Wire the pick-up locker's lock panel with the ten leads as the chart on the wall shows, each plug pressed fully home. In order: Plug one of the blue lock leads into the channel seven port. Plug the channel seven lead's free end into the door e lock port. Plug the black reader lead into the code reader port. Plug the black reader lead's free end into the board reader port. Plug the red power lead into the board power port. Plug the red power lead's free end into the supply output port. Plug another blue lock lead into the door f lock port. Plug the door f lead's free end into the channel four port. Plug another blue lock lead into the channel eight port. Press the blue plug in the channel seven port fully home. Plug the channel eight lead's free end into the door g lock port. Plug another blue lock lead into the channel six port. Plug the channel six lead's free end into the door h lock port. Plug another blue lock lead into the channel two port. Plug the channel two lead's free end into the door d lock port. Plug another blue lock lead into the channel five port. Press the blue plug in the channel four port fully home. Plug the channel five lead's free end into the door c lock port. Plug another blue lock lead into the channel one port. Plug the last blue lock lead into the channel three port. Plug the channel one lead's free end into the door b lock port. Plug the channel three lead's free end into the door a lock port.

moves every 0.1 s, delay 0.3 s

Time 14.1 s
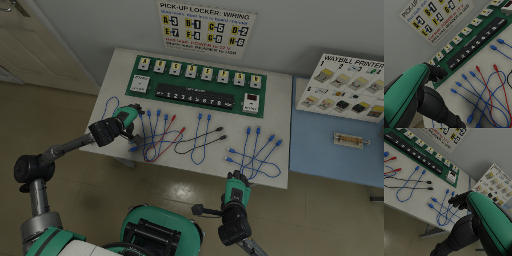C571 R528698261500600500531500595096t515488623i521606624m504606625r487607622l472604602e570694184 L442703323500600500470500405096t515512623i521394624m504394625r488393622l472396602e361693279

hold
Lm500502500
Li498500500m500519499r500511501l500502501
Li496500500m500544485r500542494l502524507
Li495500500m501556462r502564467l506554496
Lm502543456r503552448l507562468
Li498500500m502519468r502525453l504539454
Ll502513465
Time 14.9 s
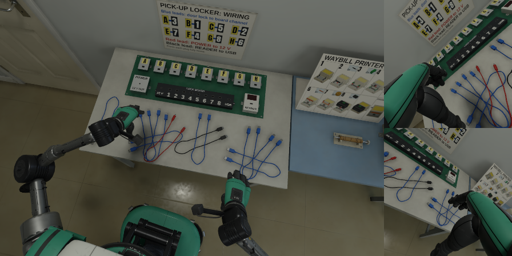C571 R528698261500600500531500595096t515488623i521606624m504606625r487607622l472604602e570694184 L442703323500600500470500405087t515512623i518395624m504426618r487421621l473409608e361693279

Lm501501494l501500485
Lm500500495r500499497l501500497
Rm500498500 Lr500500498l501500498
Ri498500500m500481499r500489501l500498501 Lr500500499l500500498
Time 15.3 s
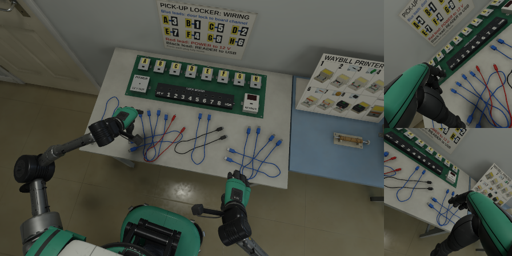C571 R528698261500600500531500595096t515488623i521606624m504606625r487607622l472604602e570694184 L442703323500600500470500405072t515512623i516395624m506456579r490460568l478461565e361693279

Ri496500500m500456485r500458494l502476507
Ri495500500m502444462r502436467l506446496 Ll500500498
Rm502457456r503448447l507438468
Ri498500500m502481468r502475456l504461454
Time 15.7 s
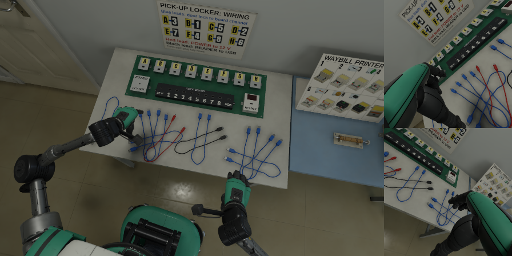C571 R528698261500600500531500595092t515488623i519606624m504585623r487592623l472598605e570694184 L442703323500600500470500405072t515512623i516395624m506456574r490460566l479461562e361693279

Rl502488462
Rm500499494
Rm500500495r500501495l501500494
Rl500500498 B502499501
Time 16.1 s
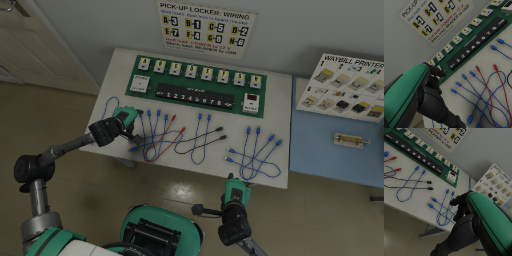C571 R528698261500600500531500595071t515488623i516605624m506544579r490540571l478539565e570694184 L442703323500600500470500405072t515512623i516395624m506456574r490460566l479461560e361693279

B506498502
B512496504
B518494506
L501501502 B524492508
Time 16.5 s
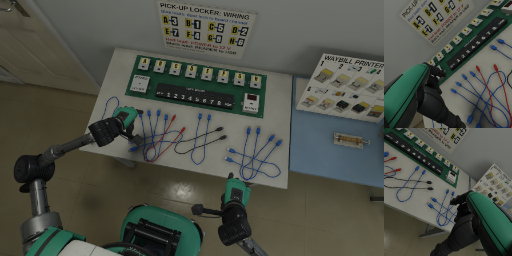C571 R528698261500600500530500595072t515488623i516605624m506544574r490540567l479539560e570694185 L442703323500600500470500405072t515512623i516395624m506456574r490460566l479461560e362693279

B529491510
B534490512
B537488513
B540487513
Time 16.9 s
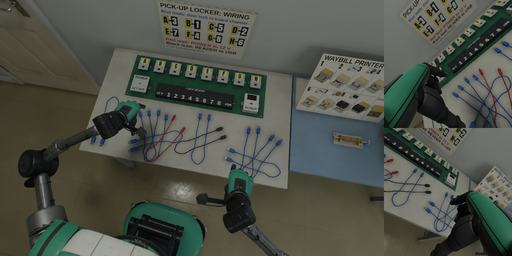C571 R532698271500600500528500596072t515488623i516605624m506544574r490540567l478539560e576694196 L445703331500600500472500404072t515512623i516395624m506456574r490460566l479461560e365693285

B541487514
B542487515
B542487515
B541487514
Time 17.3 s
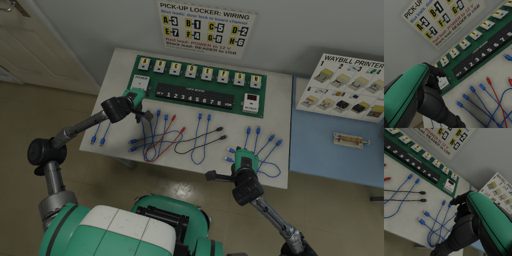C571 R538699289500600500525500597072t515488623i516605624m506544574r490540567l478539560e585694215 L449703345500600500476500403072t515512623i516395624m506456574r490460566l479461560e371693296

B538488513
B535489512
B531490510
B526491509
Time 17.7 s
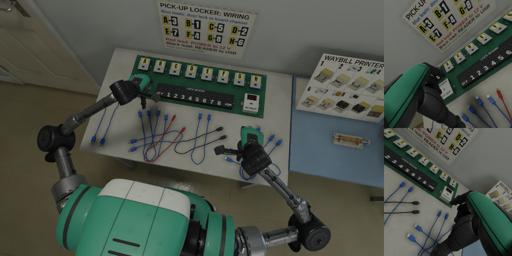C571 R544699307500600500521500598072t515488623i516605624m506544574r490540567l478539560e593694235 L452704360500600500480499402072t515512623i516395624m506456574r490460566l479461560e376693308

B521493507
B515495505
B508497503
hold
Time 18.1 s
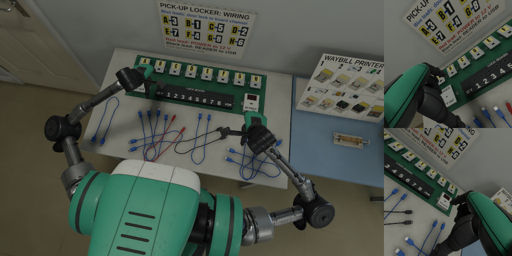C571 R547699320500600500518500598072t515488623i516605624m506544574r490540567l478539560e599694249 L454704370499600500482499402072t515512623i516395624m506456574r490460566l479461560e380693316

R499498497
hold
hold
hold
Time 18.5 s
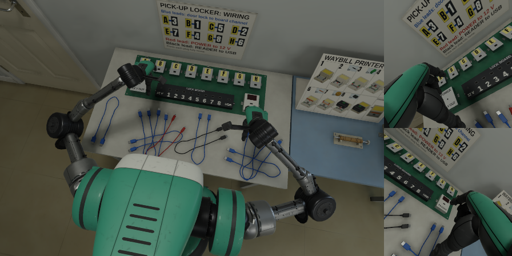C571 R548698322500600500517500598072t515488623i516605624m506544574r490540567l478539560e600694251 L455703372500600500483500401072t515512623i516395624m506456574r490460566l479461560e381693317

R493507505500496499500t500505501i499496501 L486501497500500498500
R485514509500490498500t500510501i499490501 L471502493500501496500
R477521513500484496500t500511501i500489501 L454504490499502493500
R473524516501479494500t500513500i500487500 L444506488499503489500
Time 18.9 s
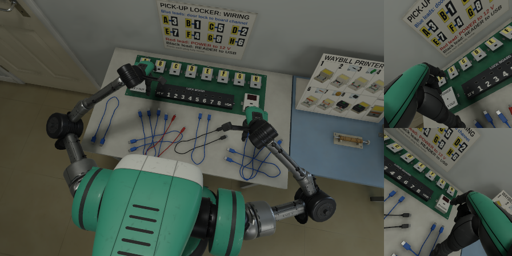C571 R547699322500600500516500599070t515489623i515605624m506544574r490540567l478539560e599695252 L453704371500600500483500401072t515512623i516394624m506456574r490460566l479461560e379693316

R472527517502474493500t500512500i500487500 L436508486499503486500
R472527516503471492500t500513500i500487500 L433508485499504485500
R473527515505470492500t500514500i500487500 L433507484499504484500
R474526514506470491500t500513500i500488500 L434507484499504483500e476449417
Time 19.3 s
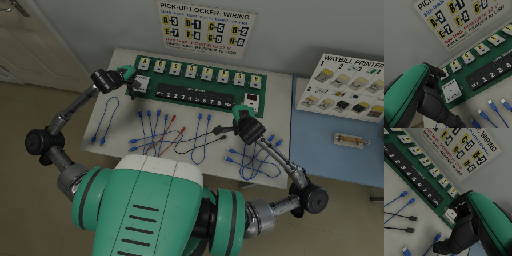C571 R538708327507600501492500600050t515502624i515591625m506544574r490540567l478539560e597699257 L436706367512599499480502402072t515512623i516394624m506456574r490460566l479461560e364694303

R475526514507470491500t500510500i500489500 L434506486499503484500e490459432
R476526514509470491500t500508500i500495500 L435506488500502485500e497478449
R476527514510470491500t500501500i500496500 L443507490500501488500
R476527514511471490500t500502500 L452506490500501491500
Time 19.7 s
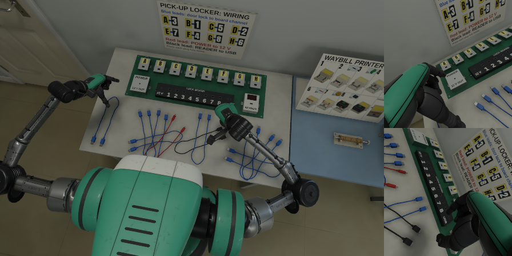C571 R526720334517598514446497584024t515519624i515573625m506544574r490540567l478539560e594707262 L407709359535593496474506404072t515512623i515394624m506456574r490460566l479461560e347676262

R475528514512471490500i500497500r500500499 L464506492499502494500
R475528514513472491500t501509498i501491498m500500498r500500497l501500498 L474504494499501496500
R476530515513475492500t500502500i500498500m501500500r500500499l501500500 L486503497
R478531514513477493500i500502500m500500501
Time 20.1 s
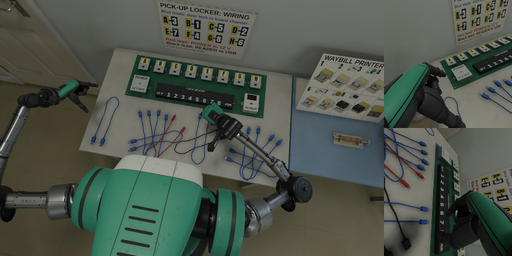C571 R517729340520592533419496559020t515522624i515570625m506543574r490540567l478539560e592711263 L388711355548588497474510404072t515512623i515394624m506456574r490460566l479461560e347673252

R483533513511482494500i499505501r500500501l500500501
R490532512508487496500
R496529511504493498500
R500522509
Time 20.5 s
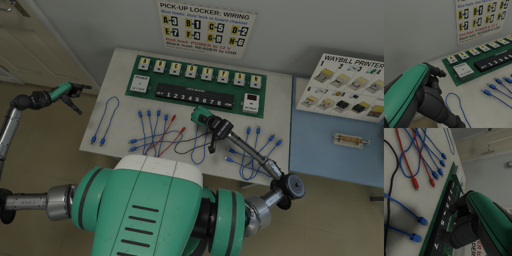C571 R507743347514581557403499525016t515525624i516569625m506543574r490540566l479539559e587718264 L383712354550587496474510404072t515512623i515394624m506456574r490460566l479461560e347674250

R501513505
hold
hold
hold
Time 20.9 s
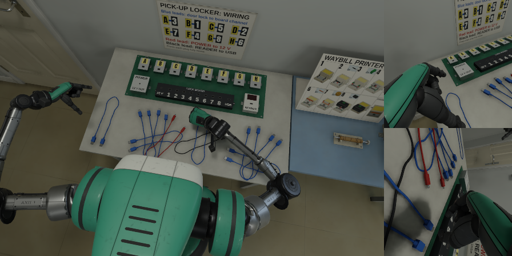C571 R505752351511579560402500518017t515524624i515570625m506543575r490540566l479539560e586721264 L383712354550587495474510404072t515512623i515394624m506456574r490460566l479461560e347674250

hold
R501509502
R503518504
R503523505
R503521505
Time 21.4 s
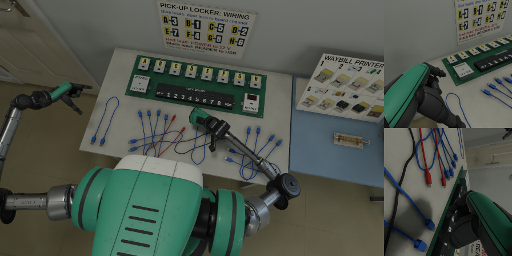C571 R506753351511579560402500519017t515524624i515570625m506543575r490540566l479539560e586722264 L384712354550587495474510404072t515512623i515394624m506456574r490460566l479461560e347674250

R502517505
R502512504 L500499499
R500506502
hold
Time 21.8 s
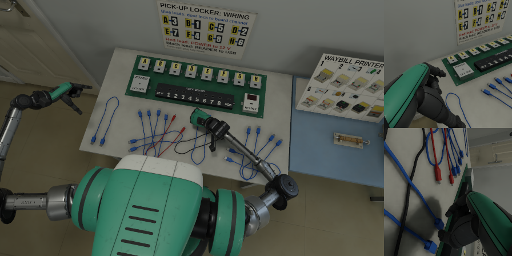C571 R507762353511579560402500519017t515524624i515570625m506543575r490540566l479539560e584724263 L384712354550587495474510404072t515512623i515394624m506456574r490460566l479461560e347674251

hold
hold
Rt500506500i500496500
hold
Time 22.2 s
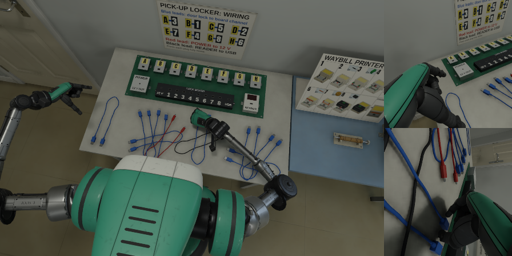C571 R507763354511579561402500518017t514524624i515569625m506543575r490540566l479539560e584725263 L384712354550587495474510404072t515512623i515394624m506456574r490460566l479461560e347674250

Rt501506500i500495500
Rt501505500i501494500
R502502500499501500500t501504500i501494500
Rt501505500i501493500
Rt501505500i501492500
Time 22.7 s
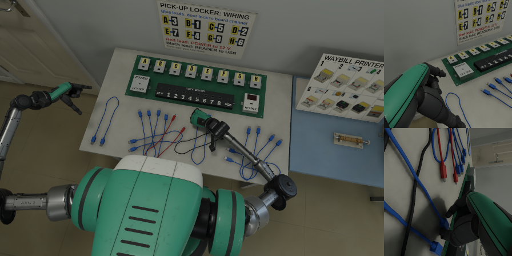C571 R507763354511579561402500518010t514530625i515567626m506543575r490540566l479539560e584725263 L383712354550587495474510404072t515512623i515394624m506456574r490460566l479461560e347674250

Rt500505500i501491499
Rt500505500i501490499
Rt501504499i502490498
Rt502514495i503482494m500500497r500500498l500500498
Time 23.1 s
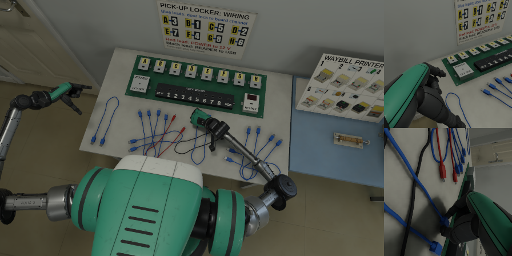C571 R507763354511579560402499519004t515535625i515564627m506543575r490540566l479539560e584725263 L383712354550587495474510404072t515512623i515394624m506456574r490460566l479461560e347674250

Rt503523490i505473489r500500497
Rt503526489i506471487m500500497l501500497
Rt503526489i506470487m500500497r500500497
Rm500500497r500500497l501501497
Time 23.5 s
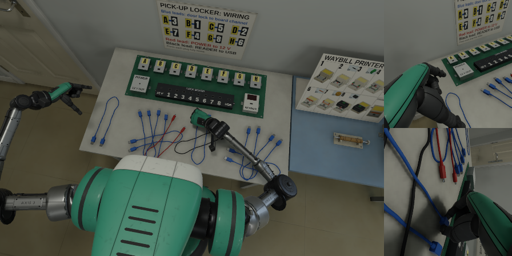C571 R507763354511579560402499519001t515536624i515561627m506544573r490540564l478539558e584725263 L383712354550587495474510404072t515512623i515394624m506456574r490460566l479461560e347674250

Rm500500497
Rm500500497r500500497l500500498
R501496500m500500497l500500498
R501485500m500500497r500501497
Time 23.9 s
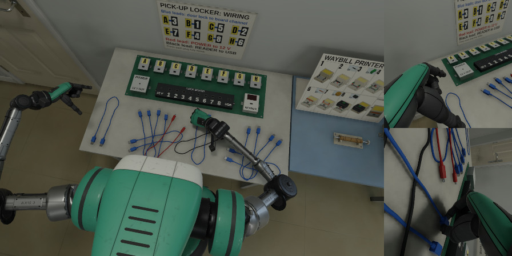C571 R507763354511579560402499519001t515537624i515561627m506544569r490540561l479540555e584725263 L383712354550587495474510404072t515512623i515394624m506456574r490460566l479461560e347674250

R502469498t502522491i505474489m500500497l500501498
R504459493500499500500t501515495i503482494m500500497r500501498l500501498
R507451488500497501500t501512496i503485495m500500497r500501498
R512447485500494501500t501515495i503482494m500501498l500501499
R515445485500491501500t502518493i504479492r500501499
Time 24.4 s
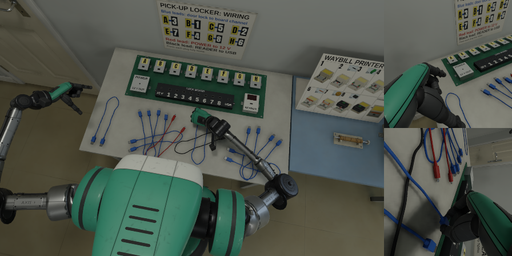C571 R507755353511579560402500519001t515536624i515561626m506544565r490541558l478540552e586721264 L384712354550587495474510404072t515512623i515394624m506456574r490460566l479461560e347674250

R517445487501489502500t502521492i503477491r499502499
R516445489501487502500t503523491i504475490
R515446490501486502500t503525489i505473488
R513446491502485503500t503527489i505472488e506481499
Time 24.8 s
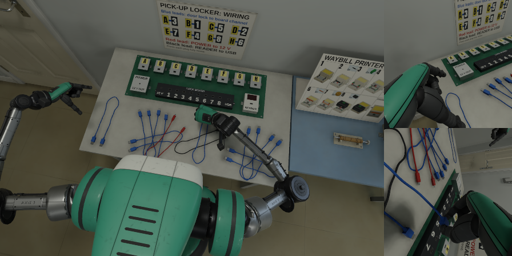C571 R512734348505579561400498510002t515536624i517561627m506545563r490542556l478542551e593710260 L384712354550587495474510404072t515512623i515394624m506456574r490460566l479461560e347674250

R512447491503484503500e504484502
R510448489503484503500t503526489e502488504
R508449486503484503500
R507449483504484502500
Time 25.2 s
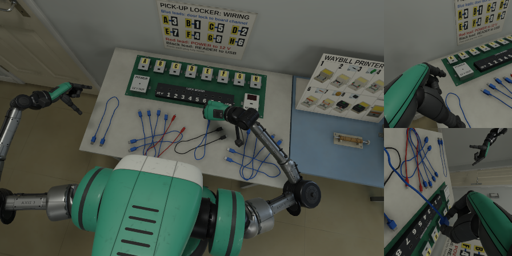C571 R517712344490577563401495490002t515536624i517561627m506545563r489543556l478542551e596703259 L384712354550587495474510404072t515512623i515394624m506456574r490460566l479461560e347674250

R507451479505484502500
R507453475505485503500
R507454473505485503500t505525489i503471487
R508454472505486502500e500489505
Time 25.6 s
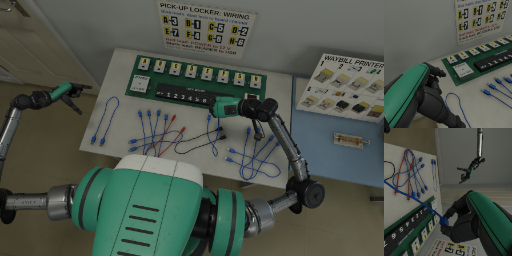C571 R520691338474573563405493468001t514536624i518561627m506545563r489543556l478542551e596699261 L384712354550587495474510404072t515512623i515394624m506456574r490460566l479461560e347674250

R508454471505486502500e500487506
R507454470505487502500e499487507
R506454470506487502500e497487511
R506452470506488502500
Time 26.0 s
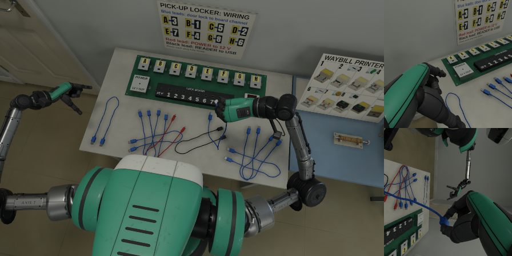C571 R523672327459567561414493449002t515536624i517561627m506545563r489543556l478542551e596695263 L384712354550587495474510404072t515512623i515394624m506456574r490460566l479461560e347674250

R504452470506489503500
R492458473505490503500
R473471480505490502500t505526489
R456483487504492501500e487487523
